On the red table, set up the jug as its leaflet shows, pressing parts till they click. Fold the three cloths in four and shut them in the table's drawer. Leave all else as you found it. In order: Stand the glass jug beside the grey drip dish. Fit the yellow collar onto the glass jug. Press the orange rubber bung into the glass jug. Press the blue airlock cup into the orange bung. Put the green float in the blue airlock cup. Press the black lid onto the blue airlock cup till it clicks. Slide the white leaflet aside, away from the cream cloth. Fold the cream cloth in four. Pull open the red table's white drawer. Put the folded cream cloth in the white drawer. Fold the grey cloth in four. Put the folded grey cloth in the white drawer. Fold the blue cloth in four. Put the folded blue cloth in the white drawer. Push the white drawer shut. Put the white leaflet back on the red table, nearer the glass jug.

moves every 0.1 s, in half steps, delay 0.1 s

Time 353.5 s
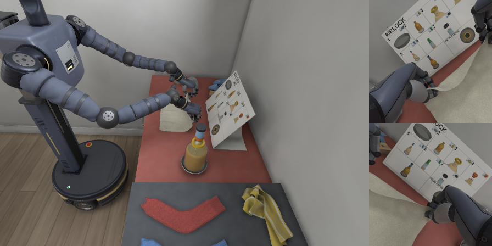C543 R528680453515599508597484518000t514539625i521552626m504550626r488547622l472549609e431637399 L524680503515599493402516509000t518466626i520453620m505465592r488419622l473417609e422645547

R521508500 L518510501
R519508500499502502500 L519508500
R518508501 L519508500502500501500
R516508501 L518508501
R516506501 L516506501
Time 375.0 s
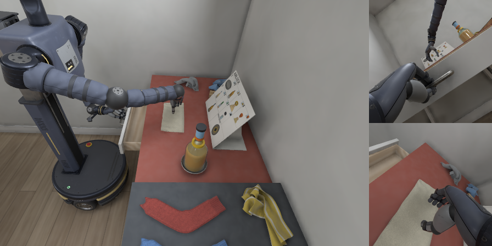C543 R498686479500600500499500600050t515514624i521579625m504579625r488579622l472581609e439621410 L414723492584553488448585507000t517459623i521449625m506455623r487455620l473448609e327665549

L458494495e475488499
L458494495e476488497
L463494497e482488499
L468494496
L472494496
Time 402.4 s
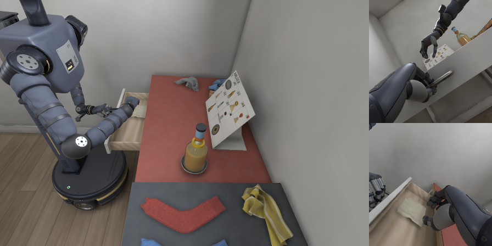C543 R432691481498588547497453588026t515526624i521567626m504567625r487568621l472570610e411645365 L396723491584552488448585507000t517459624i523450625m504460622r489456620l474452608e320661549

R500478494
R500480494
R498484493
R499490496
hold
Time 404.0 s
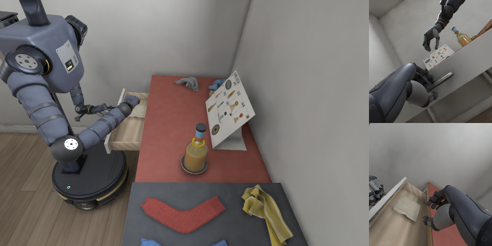C543 R436682472502588547503453588026t515526624i521567626m504567625r487568621l472570610e408638356 L396722491584552488448585507019t516474624i523436625m502444623r487440621l472438609e319661549

R511490472500506500500e490482478 L485492502t499499500m500492501r500494500l500493500
R511488472500508500500 L480490502t500496501m501496501r500495501
R513488472500508500500 L480490504
R513488472500508500500 L482488503
R513488472500506500500 L485488502m501499500
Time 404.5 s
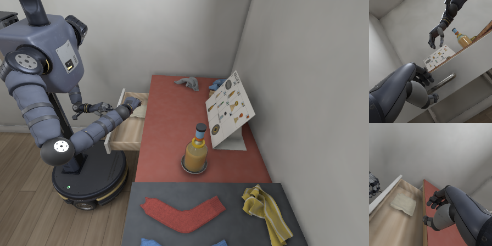C543 R439679464505588547509452587026t515526624i521567626m504567625r487568621l472570610e405635350 L392719491584553488448585507029t515476624i521431625m503432625r487431622l472429609e317659550

R510492482500504500500 L489494501
hold
hold
hold
hold
R506494487500504500500 L500486500
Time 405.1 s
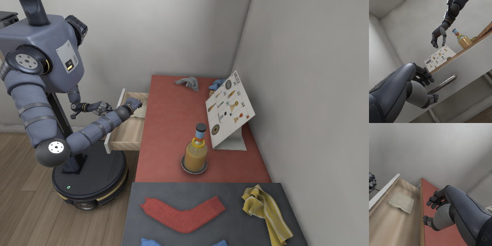C543 R441678461506588547511452587026t515526624i521567626m504567625r487568621l472570610e403633348 L390718491584553488448585507029t515475624i521431625m504431625r487431622l472429609e316658551

R513490477502508501500 L498470499501500502500
R515488471502508499500 L494460498e476476511
R518488470501508498500 L492458498501498502500e474474509
R520486470500508500500 L495458496501496504500
R521486471500508500500 L499458496501496504500
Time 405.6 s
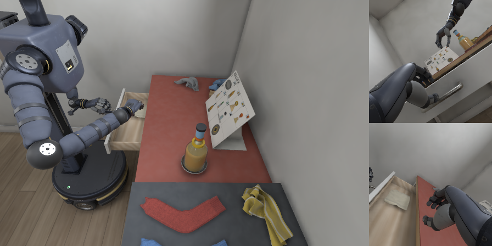C543 R444675455510587548517451586026t515526624i521567626m504567625r487568621l472570610e399631344 L389710491583555490446584507029t515475624i521431625m504431625r487431622l472429609e312653554

R521490473500508500500 L506460495501496504500
R521490473500510500500 L512460495501496504500
R523488474502510501500 L520464496501496504500
R522488475502508501500 L528468496501494504500
R524488478500508500500 L539472495498492506500e486500479
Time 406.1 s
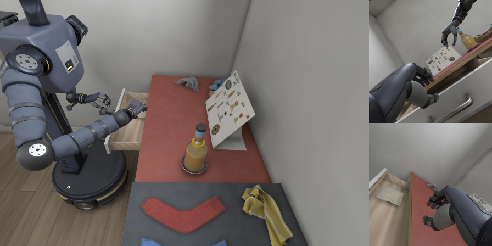C543 R450672447513587547524451584026t515526624i521567626m504567625r487568621l472570610e396628341 L392699490581559493442581506029t515475624i521431625m504431625r487431622l472429609e308648555

R525490479500508500500 L546476493498492506500
R525490479500508500500 L554482494500490506500
R525490479500508500500 L560484495501490504500
R527488481501508498500 L566486497501490504500
R526490483501508498500 L568490498501490504500e505526449
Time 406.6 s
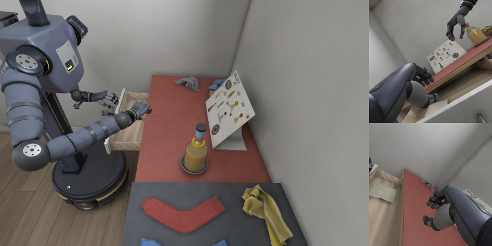C543 R457669442517587546530451582026t515526624i521567626m504567625r487568621l472570610e395626339 L406694489578563500437578500029t515475624i521431625m504431625r487431622l472429609e306651547

R526492483500508500500 L568490498499490502500e510528447
R524492482500508500500 L567492500500492500500
R524492484500506500500 L568492504500492500500e534536473
R523492486500506500500 L565492505500492500500e549540492
R522492488500506500500 L565492507501494498500e554538500
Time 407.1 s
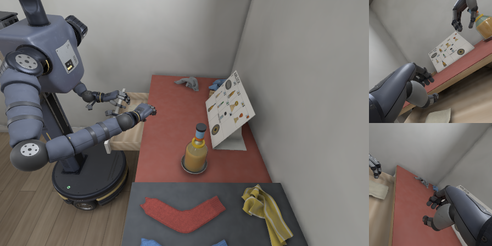C543 R464667437520587546535450579026t515526624i521567626m504567625r487568621l472570610e395625339 L425692489576564507436577495029t515475624i521431625m504431625r487431622l472429609e311659535

R521492487500506500500 L562494509501494498500e556534502
R518492489500506500500 L561494512501494498500e555530504
R517494491 L559492514501494498500e548526500
R517496491500504500500 L557492518e550524507
R513496491502504501500 L557492520500496500500e550522509
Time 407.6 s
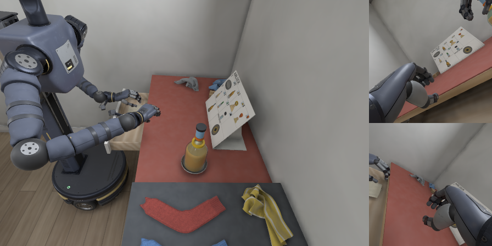C543 R470665434522587545539450578026t515526624i521567626m504567625r487568621l472570610e395624339 L442690492577563511438578491029t515475624i521431625m504431625r487431622l472429609e325668535

R507496496 L556490523499494502500e542516500
L553488527499494504500
L552486528498494506500e536512498
L551484532498494506500e540512506
L550484536498494508500e540512506
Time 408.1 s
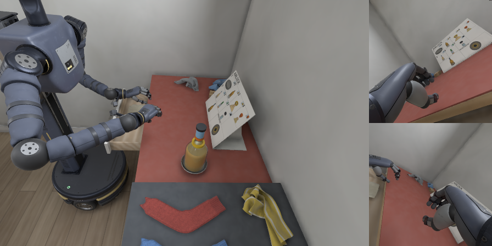C543 R471664433523586545540450577026t515526624i521567626m504567625r487568621l472570610e396624339 L457687499574565514436576488029t515475624i521431625m504431625r487431622l472429609e337673535

R500500500 L549484538496494511500
L546482539498494512500
L544482541498494512500
L543484545496494513500
L543482545496494513500
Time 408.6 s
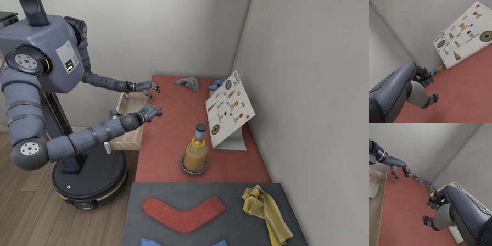C543 R471665433523586545540450577026t515526624i521567626m504567625r487568621l472570610e396624339 L469683510566573517429568482029t515475624i521431625m504431625r487431622l472429609e348675537

L540482546498494514500
L538484545496494513500e551494530
L536484545496496511500
L534486546496496511500
L532488545496494511500
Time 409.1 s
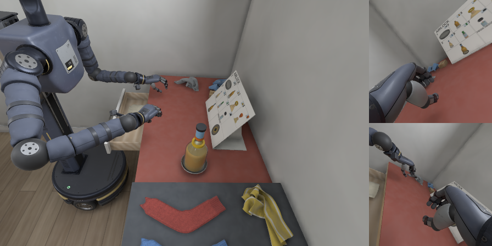C543 R471665433523586545540450577026t515526624i521567626m504567625r487568621l472570610e395624339 L480679522556581517422558477029t515475624i521431625m504431625r487431622l472429609e362675544

L533488543497494510500
L531488543498496508500
L529488542498496508500
L527490542498496508500
L525492541498496508500
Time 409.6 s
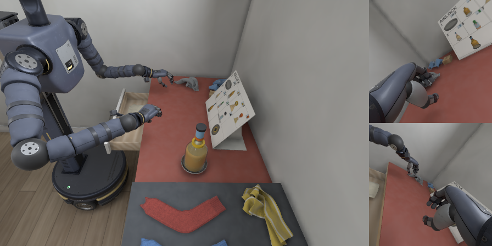C543 R471665433523586545540450577026t515526624i521567626m504567625r487568621l472570610e395624339 L488677534548586517419551472029t515475624i521431625m504431625r487431622l472429609e372672549

L524492539498496506500
L524492537498496506500
L523494534498496506500e525486520
L522492532498496506500
L520494531498498506500
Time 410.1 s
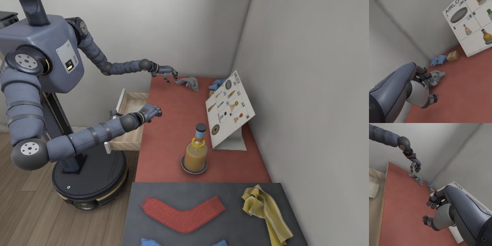C543 R471665433523586545540450577026t515526624i521567626m504567625r487568621l472570610e395624339 L494675544542589517417545468029t515475624i521431625m504431625r487431622l472429609e380668554

L516494528499498504500
L509496517499498502500
hold
hold
hold
B504500500
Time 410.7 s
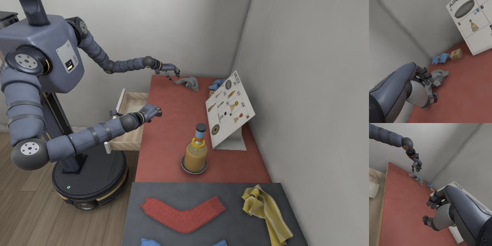C543 R471665433523586545540450577026t515526624i521567626m504567625r487568621l472570610e396624339 L497674549539591516416542466029t515475624i521431625m504431625r487431622l472429609e384666557

B517500500
B531500500
B538500500
R508506500500500500500 B534500500
B521500500
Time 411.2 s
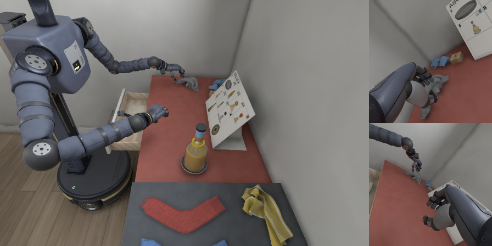C543 R482665433523586545540450576026t515526624i521567626m504567625r487568621l472570610e406624339 L508674549539590516416543466029t515475624i521431625m504431625r487431622l472429609e395666556

hold
hold
R492494500
hold
hold
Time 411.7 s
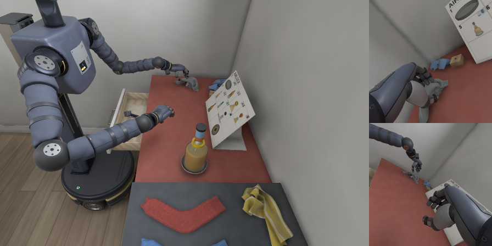C543 R487664433524586545540449577026t515526624i521567626m504567625r487568621l472570610e412624339 L512673549540590516416543466029t515475624i521431625m504431625r487431622l472429609e400666556

hold
hold
hold
hold
hold
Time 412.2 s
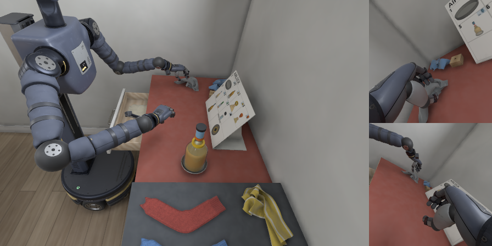C543 R487664433523586545540449576026t515526624i521567626m504567625r487568621l472570610e412624339 L513674549539590516416543466029t515475624i521431625m504431625r487431622l472429609e400666556

B505500500
B518500500
B533500500
B540500500
B536500500
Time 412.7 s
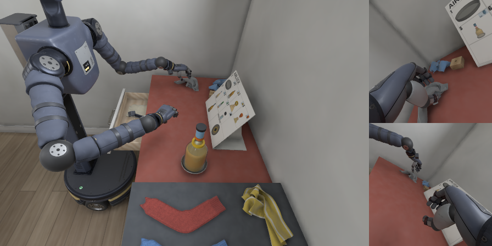C543 R494664433524586545540449576026t515526624i521567626m504567625r487568621l472570610e419624339 L519673549540590516416543466029t515475624i521431625m504431625r487431622l472429609e408666556

B524500499
hold
hold
hold
hold
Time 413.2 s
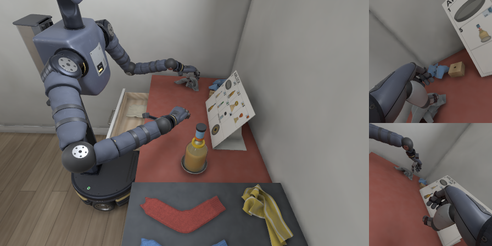C543 R505664433523586545540449576026t515526624i521567626m504567625r487568621l472570610e429624338 L531674548539591516416542466029t515475624i521431625m504431625r487431622l472429609e418666556

hold
hold
hold
hold
hold
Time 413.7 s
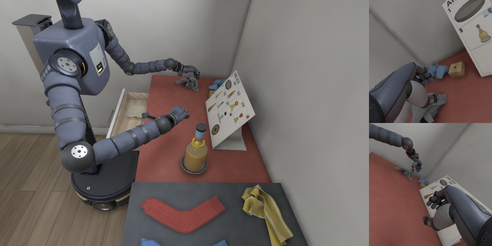C543 R505665433523586545540449576026t515526624i521567626m504567625r487568621l472570610e429624338 L531674548539591516416542466029t515475624i521431625m504431625r487431622l472429609e418666556

hold
L501504502501506502500t500502500i500498500m500498500r500498500l500498500
L503504505501512504500
L504506507500516506500
L506508508500518506500
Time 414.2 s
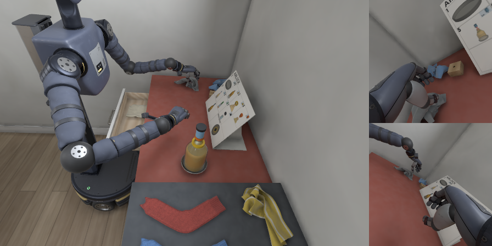C543 R505665433523586545540449576026t515526624i521567626m504567625r487568621l472570610e429624338 L531675549538591515414541470032t515477624i521430625m504429625r487429622l472427609e418665558

L506508508500520506500
L505508510500522506500
L505510510500522506500
L506512508502522509500
L506510508502524509500
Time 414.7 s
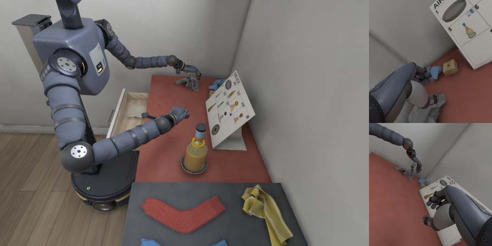C543 R505665433523586545540449576026t515526624i521567626m504567625r487568621l472570610e429624338 L533677551535593509407536487033t515477624i521429625m504429625r487429622l472427609e419659567

L507510511500526508500
L507510511500526508500
L507510511502524509500
L507512511502526509500
L507510511500526508500
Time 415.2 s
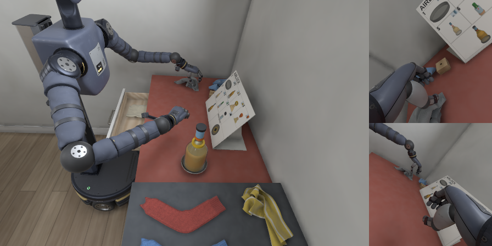C543 R505665433523586545540449576026t515526624i521567626m504567625r487568621l472570610e429624338 L535681553528596503404528510033t515477624i521429625m504429625r487429622l472427609e421651576

L509510511500526508500
L507510511502526509500
L507510511502524509500
L508510509500524508500
L508510509500524508500
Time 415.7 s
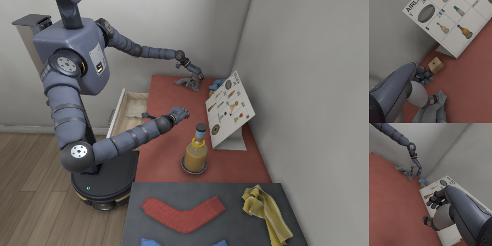C543 R505665433523586545540449576026t515526624i521567626m504567625r487568621l472570610e429624338 L537684556520598498408520533033t515477624i521429625m504429625r487429622l472427609e427643580

L508510509502524507500
L506510508502522507500
L506510508500520508500
L506508506500520506500
L506508506502520507500
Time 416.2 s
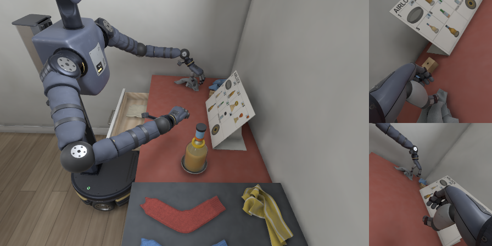C543 R505665433523586545540450576026t515526624i521567626m504567625r487568621l472570610e429624338 L538687558512599495416513552033t515477624i521429625m504429625r487429622l472427609e435641577

L505508506502516507500
L505506506501514504500
hold
hold
hold
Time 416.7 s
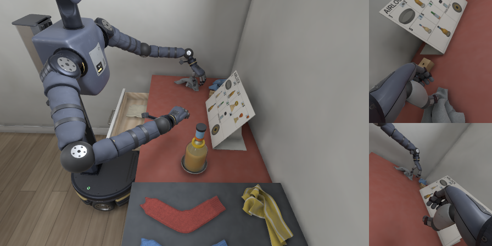C543 R505665433523586545540450576026t515526624i521567626m504567625r487568621l472570610e429624338 L539688559507600494423509563033t515477624i521429625m504429625r487429622l472427609e441639574

L499508502500504500500t500496499r500503500l500503500
L501516502500508500500t501486497i500506499m500503499
L503520503500510500500t500496500i500501500m500501500
L503518503502510501500t501487497i499506499m500504499
L503518505502510501500t499506502i500500501m500502501
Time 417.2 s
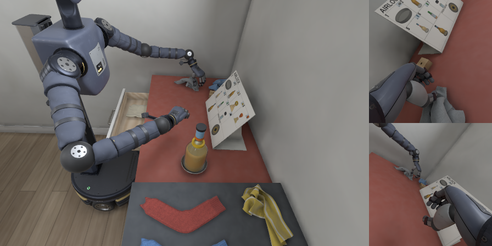C543 R505665433523586545540450576026t515526624i521567626m504567625r487568621l472570610e429624338 L540691560507600494426509567022t516468623i521433625m504431625r487432622l472430609e443639572

L501518502500508500500t500496499i500503500m500501500r500504500l500504500
L501516502500504500500t499508502i500498501m500500501r500500499l501500500
L499514502500502500500r500499500l500499500
L500512500l500498500
L500512500
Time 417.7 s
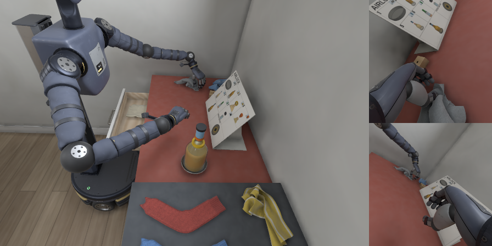C543 R505665433523586545540450576026t515526624i521567626m504567625r487568621l472570610e429624338 L540696561506600494431508571024t515471624i521433625m504432625r487433621l473431609e446639569

L500512500
L500512500
hold
hold
hold
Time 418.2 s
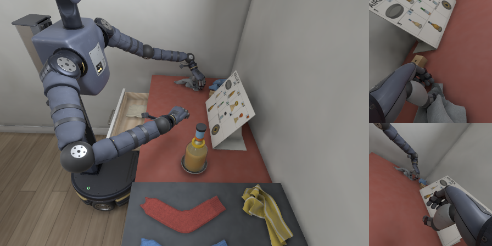C543 R505664433523586545540449576026t515526624i521567626m504567625r487568621l472570610e429624338 L540698561506600494431509572026t515473624i521433626m504432626r487432622l472430609e447639568

Lt500495500i500505500m500505500r500505500l500504500
Lt500494500i500506500r500506500l500505500
Li500506500m500506500r500506500l500506500
Lt500495500i500506500m500506500r500506500l500506500
Lt500496500i500506500m500506500r500506500l500506500
Lt500496500i500506500m500506500r500506500l500506500
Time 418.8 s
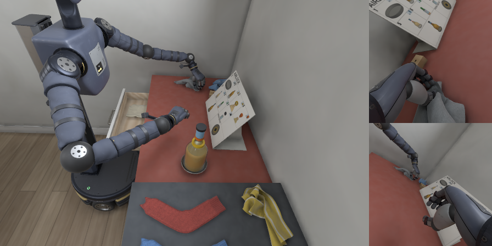C543 R505665433523586545540449576026t515526624i521567626m504567625r487568621l472570610e429624338 L540698561506600494431508572013t515467624i521440626m504439626r487439622l472437609e447639568

Lt501495500i500507500m500506500r500506499l500506500
Lt501495500i500507500m500506500r500506499l501506500
Lt501495500i500508499m500506500r500506500l501506500
Lt500494500i500507498m500506499r500505500l500506500
Li500504499m500502499r500504500
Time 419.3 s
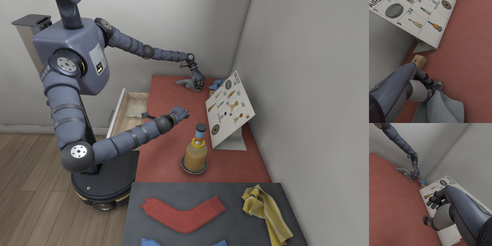C543 R505665433523586545540449576026t515526624i521567626m504567625r487568621l472570610e429624338 L540698561506600494431509572000t515462625i521448626m504448626r487449622l473446610e447639568

Lt501491497i499507498m500503498
Lt501487495i499510496m500505497
Lt501486495
hold
Lm501505498
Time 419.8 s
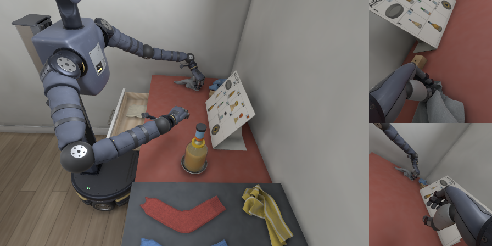C543 R505665433523586545540449576026t515526624i521567626m504567625r487568621l472570610e429624338 L540698561506600494431509572000t515461625i521449626m503449626r487453622l472451610e447639568

hold
hold
L498500499t501483494i498511496m501505498
L498494499t501482493m501506497
L500490500i499512495
L500488500
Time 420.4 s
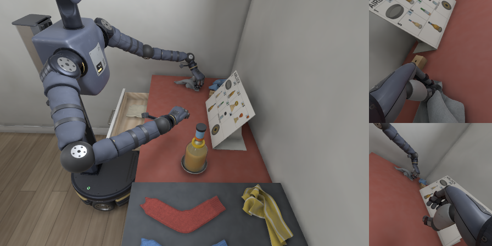C543 R505665433523586545540449576026t515526624i521567626m504567625r487568621l472570610e429624338 L540697561506600494431508572000t515461625i521450626m504450626r487453622l472451610e447639568

L499480498
L495474496
L494470494
L494470494t501483494i497510496
L495470494
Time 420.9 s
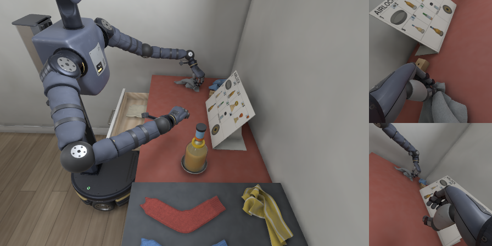C543 R505665433523586545540449576026t515526624i521567626m504567625r487568621l472570610e429624338 L539691560506600494431508572000t515460625i523450625m504450626r487453622l472451610e445639571

L496472493
L495472494
L494474494
L495484496
L498494499
